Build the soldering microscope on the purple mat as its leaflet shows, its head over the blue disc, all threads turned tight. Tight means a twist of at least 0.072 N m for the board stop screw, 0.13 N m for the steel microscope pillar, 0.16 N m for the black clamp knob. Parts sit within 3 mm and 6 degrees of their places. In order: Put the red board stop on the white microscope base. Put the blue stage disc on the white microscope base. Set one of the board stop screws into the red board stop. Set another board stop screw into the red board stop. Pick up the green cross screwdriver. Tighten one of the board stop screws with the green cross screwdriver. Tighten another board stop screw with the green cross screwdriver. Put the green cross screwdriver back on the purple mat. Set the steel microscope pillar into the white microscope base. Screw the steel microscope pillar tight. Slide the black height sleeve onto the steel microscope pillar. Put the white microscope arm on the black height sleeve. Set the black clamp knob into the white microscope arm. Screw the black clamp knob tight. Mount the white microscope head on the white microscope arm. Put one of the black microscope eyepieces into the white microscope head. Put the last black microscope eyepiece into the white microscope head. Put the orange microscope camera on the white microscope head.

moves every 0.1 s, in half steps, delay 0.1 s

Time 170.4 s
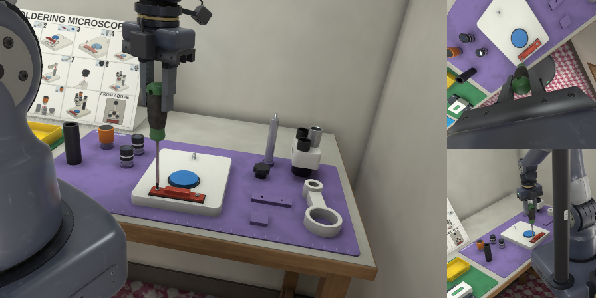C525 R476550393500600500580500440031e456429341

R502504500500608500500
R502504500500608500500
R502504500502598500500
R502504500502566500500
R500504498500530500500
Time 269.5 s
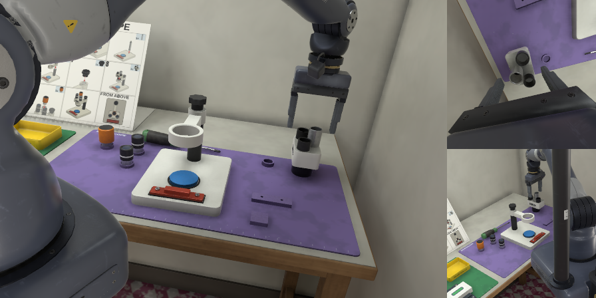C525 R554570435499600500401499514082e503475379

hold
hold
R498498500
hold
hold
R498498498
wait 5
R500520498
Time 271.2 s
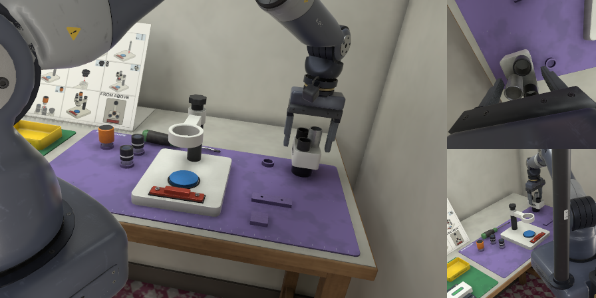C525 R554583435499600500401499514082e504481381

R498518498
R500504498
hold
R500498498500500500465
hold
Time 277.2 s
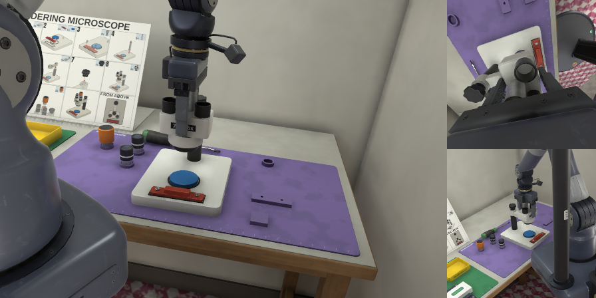C525 R487563407499600500488500401072e466437360

hold
hold
R500468498
R500436498
R500418498
R498414500500498500476
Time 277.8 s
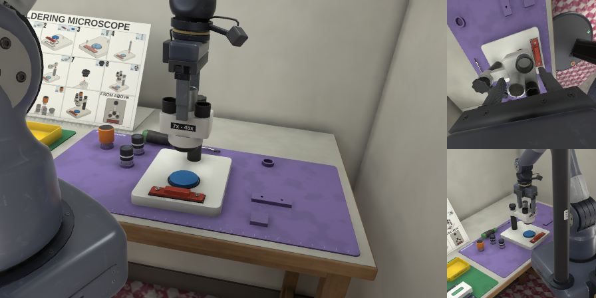C525 R487554407499600500488500401072e464435355

R490418510500488500500
R478436524500476500500
R459486548500456500500
R441536571500438500500
R431562581500428500500
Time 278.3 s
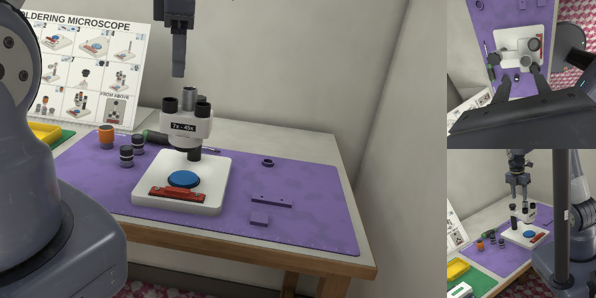C525 R480541415500600500513500401048e458431348

R429568583500426500500
R431568581500426500500
R433570579502428502500
R443572567502440502500
R455578551502452500500
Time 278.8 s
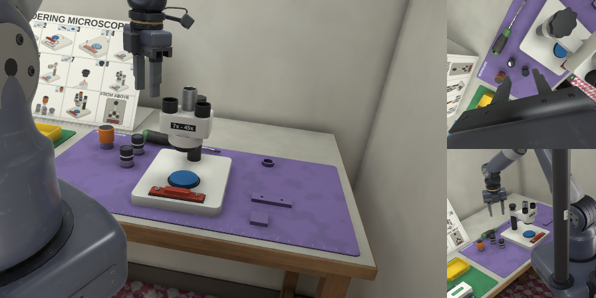C525 R462560436500600500572500431048e455443372

R472584530502470500500
R488586514502486502500
R498576504
R500562498500500500500
R500534496
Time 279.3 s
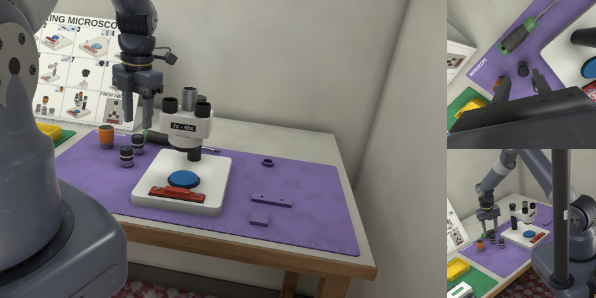C525 R456581443499600500584501446048e453456388

hold
R502498498
hold
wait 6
R502498496
hold
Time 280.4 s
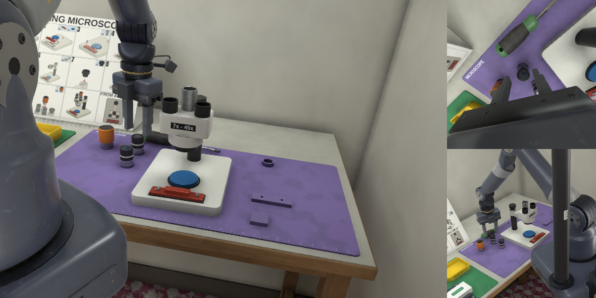C525 R456584443500600500584500446048e453459390

hold
hold
R500512494
R500526490
R500532490
R502526496
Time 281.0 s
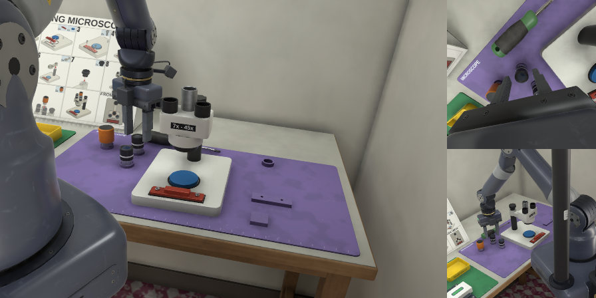C525 R456588441500600500584500446048e453460391

R502514498
hold
R500498498
R500498498502500500470
hold
R500498498500500500500
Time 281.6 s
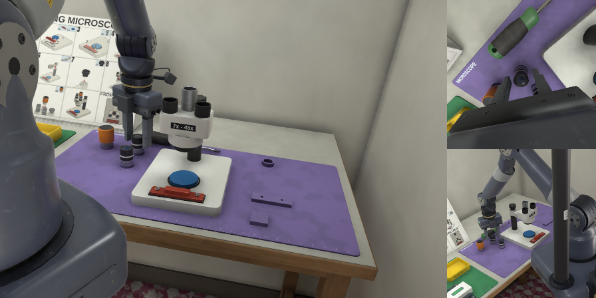C525 R456591441500600500584500446044e453462393

hold
hold
hold
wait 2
R500470498500492500500
R502438498500484500500
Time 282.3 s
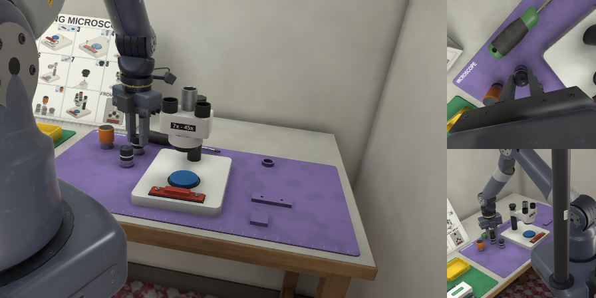C525 R456591441500600500585500447027e453462393

R502420498500480500500
R502418496500480500500
R500414496500480500500
R500412496500478500500
R504414494500478500500
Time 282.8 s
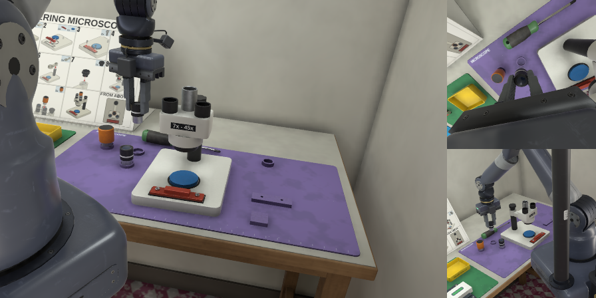C525 R456569441500600500593500464027e453451382

R510416490500478500500
R526420474500472500500
R541430456500468500500
R559442435498466500500
R573452423498466500500
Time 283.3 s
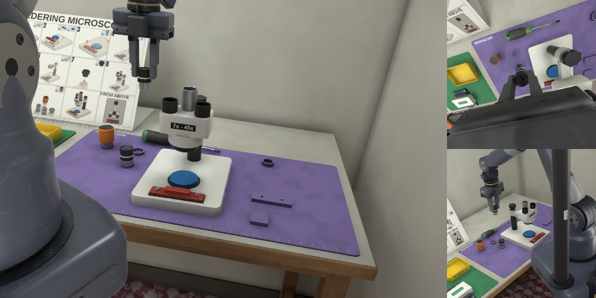C525 R463548434499600501599501489027e454440368

R579458417500464500500
R577458417500464500500
R577458417498464498500
R577462417498464498500
R571480425500468500500
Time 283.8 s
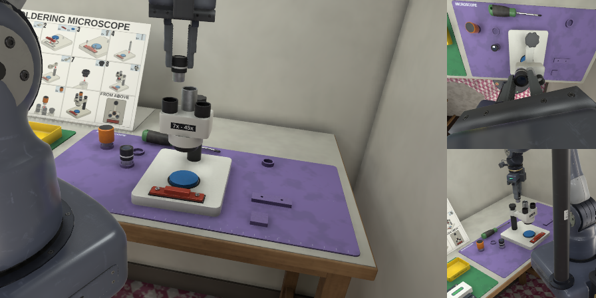C525 R484536413499600500597501523027e458431349

R561502435500472500500
R540528460498482498500
R516542484
R504532496500498500500
hold
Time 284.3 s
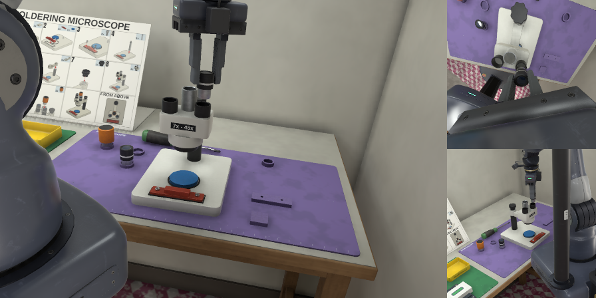C525 R495541402499600500592501539027e461430343

hold
hold
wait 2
R500500502
hold
hold
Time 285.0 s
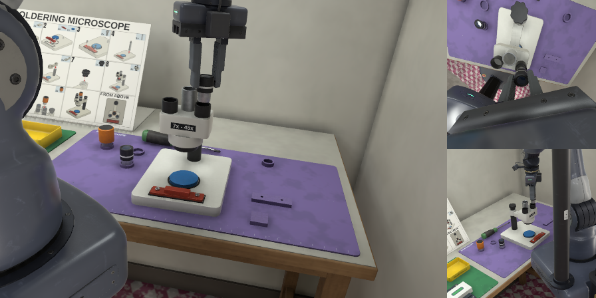C525 R495542402499600500592501539027e462431344

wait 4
R500500500
R498502502
R498506502
R500512500
R500516500
R500518500
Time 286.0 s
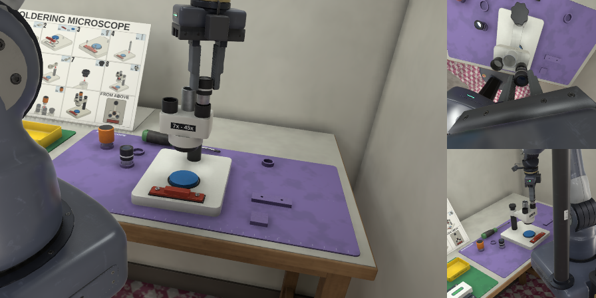C525 R495543402499600500592501539027e462431345

R500518500
R500518500
hold
hold
hold
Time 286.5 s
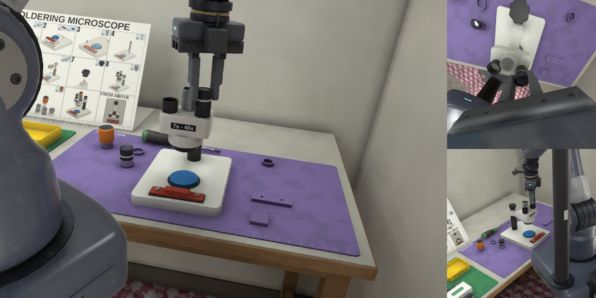C525 R495548403499600500592501539027e464432348

R500500500500500500513
hold
hold
R500500498
hold
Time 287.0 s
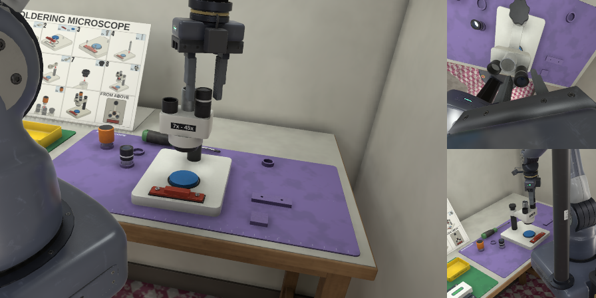C525 R495548403499600500592501539040e464432348

hold
R500474498500504500500
R494452502500508500508
R474450514500516500500
R450468529500522500500
R426498543500524500500
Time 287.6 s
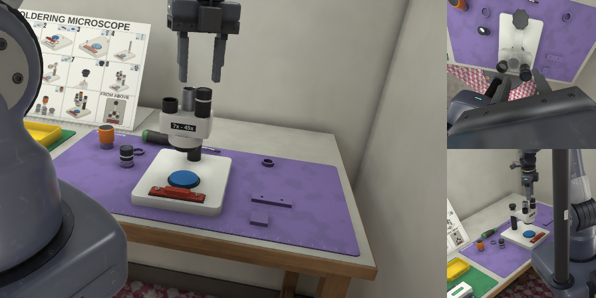C525 R491539405499600500595501531048e461430345

R411524551500524500500
R407538555500526500500
R407540555502526500500
R409542553502524502500
R413546551502524502500
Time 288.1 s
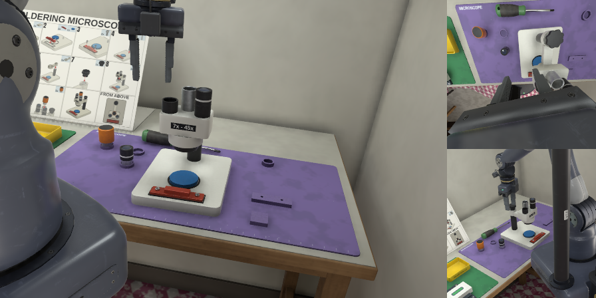C525 R467547419500600500600500508048e455433354

R434558539502518502500
R458570522500512502500
R480578512
R494582504502502500500
R500582498
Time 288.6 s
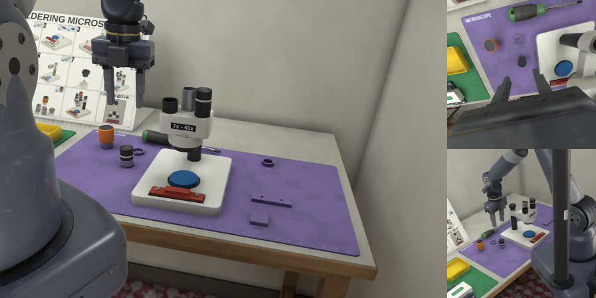C525 R454565426499600500600501495048e451441370

R502580498
R502572498
R502556498
R500530498
hold
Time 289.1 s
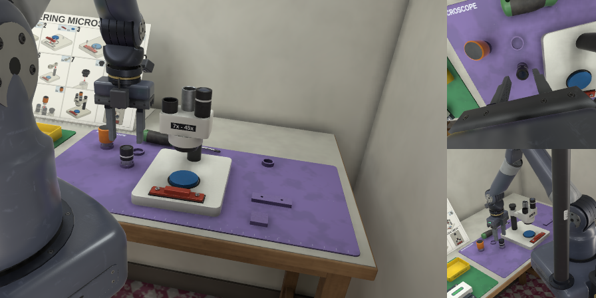C525 R454584426500600500600500495048e452451383

hold
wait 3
R502498496
hold
hold
hold
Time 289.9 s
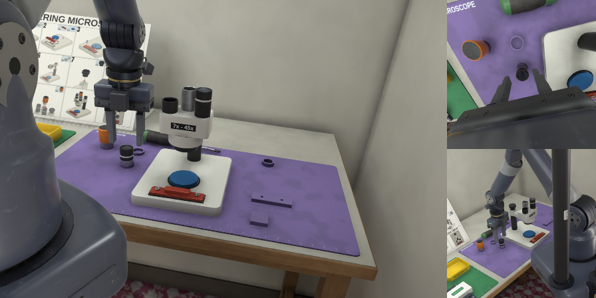C525 R454584426500600500600500495048e452452383

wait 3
R502514496
R502528492
R502530494
R500524496
R500514498
hold
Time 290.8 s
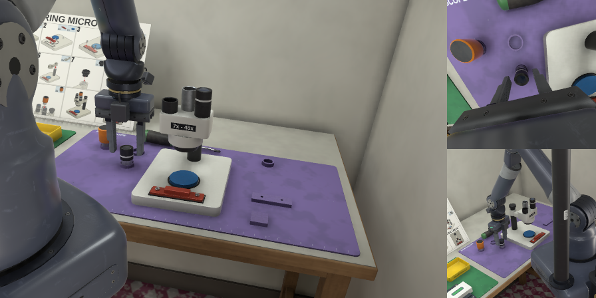C525 R454590425500600500600500495048e452456387

hold
R502498498500500500470
hold
hold
R500500498
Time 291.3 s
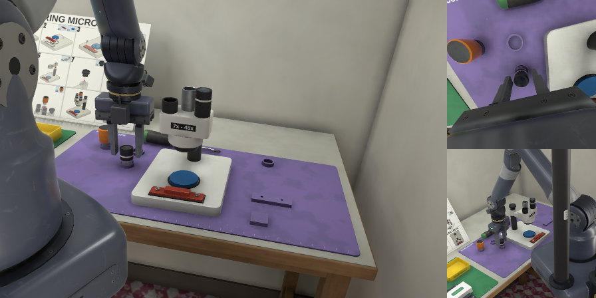C525 R454591425500600500600500495038e452456387

hold
hold
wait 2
R500468498500506502500
R500436498500514502500
R502416498500518500500
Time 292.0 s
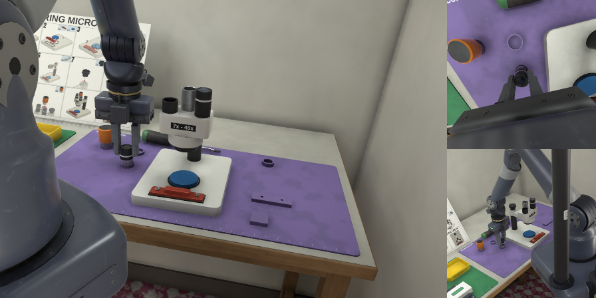C525 R454589425499600500600501494027e452455386

R502412498500518500500
R502408498500520500500
R506410494500522500500
R518412484500522500500
R534416470500524500500
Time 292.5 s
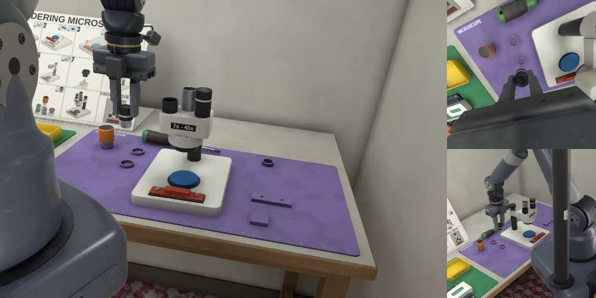C525 R454565425499600501597501475027e451441370

R557420451500528500500
R575426435498530500500
R579434429498532500500
R577442431500530500500
R563470445500524498500
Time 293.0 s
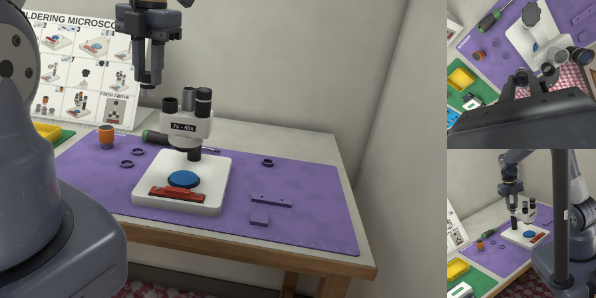C525 R470544412499600500587501451027e455431349

R544498462498516498500
R522508482
R508504494500502500500
hold
hold
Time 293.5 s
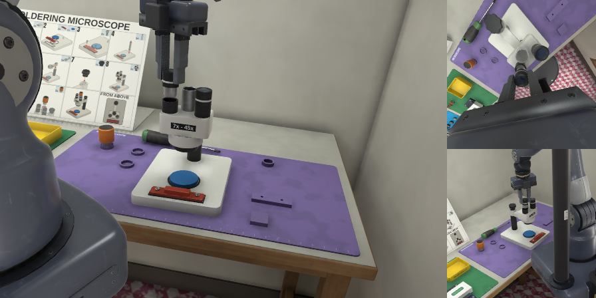C525 R480541404499600500580501440027e456429342

hold
hold
hold
R500500500
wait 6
R500500502
R500504502
R500510502
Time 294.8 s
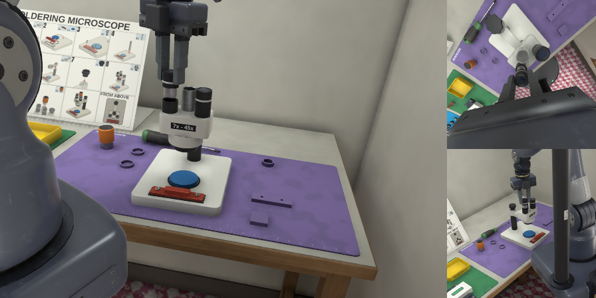C525 R480542404499600500580501440027e456429343

R500514500
R500516498
R502516498
R502518500
R500518500
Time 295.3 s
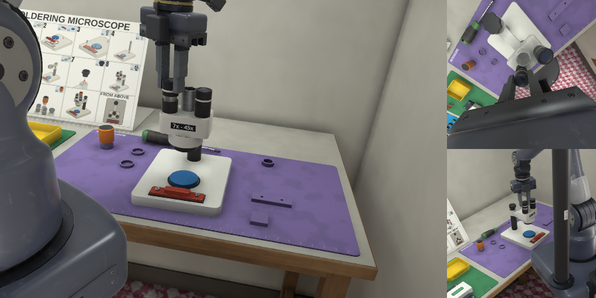C525 R480546404499600500580501440027e457430345

hold
R500502500
hold
hold
R502502500500500500513
hold
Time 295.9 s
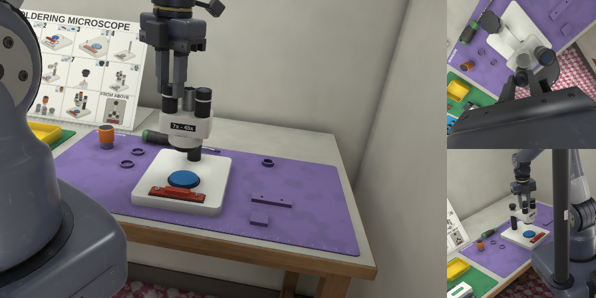C525 R480548404499600500580501440028e458431347

hold
hold
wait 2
R500468498500504500500
R496442502500508500516
R478444520500514500500
